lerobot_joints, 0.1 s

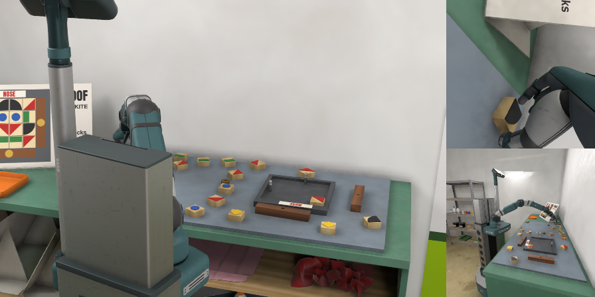R joints -44 55 56 20 -49, 644 543 38, 56 -9 -83, 16 99 0, 34, tips 15 13 124, 15 81 125, 6 44 74. Torso joints 489. Base. Camera -1081 -833 821, 82 47 -33, 51 -86 2
{"j1.pos": -44.0, "j2.pos": 55.3, "j3.pos": 56.4, "j4.pos": 19.5, "j5.pos": -48.6, "grip.pos": 36, "thumb_x.pos": 14.6, "thumb_y.pos": 12.9, "thumb_z.pos": 124.3, "index_x.pos": 15.1, "index_y.pos": 80.8, "index_z.pos": 125.0, "middle_x.pos": 6.1, "middle_y.pos": 43.9, "middle_z.pos": 74.1, "t1.pos": 489.5, "forward.pos": 0.0, "left.pos": 0.0, "turn_left.pos": 0.0}

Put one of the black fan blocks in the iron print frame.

{"j1.pos": -44.0, "j2.pos": 55.8, "j3.pos": 56.8, "j4.pos": 18.7, "j5.pos": -48.5, "grip.pos": 36, "thumb_x.pos": 14.7, "thumb_y.pos": 12.6, "thumb_z.pos": 124.3, "index_x.pos": 15.0, "index_y.pos": 81.0, "index_z.pos": 125.0, "middle_x.pos": 6.1, "middle_y.pos": 43.6, "middle_z.pos": 73.4, "t1.pos": 489.5, "forward.pos": 0.1, "left.pos": 0.0, "turn_left.pos": 0.0}
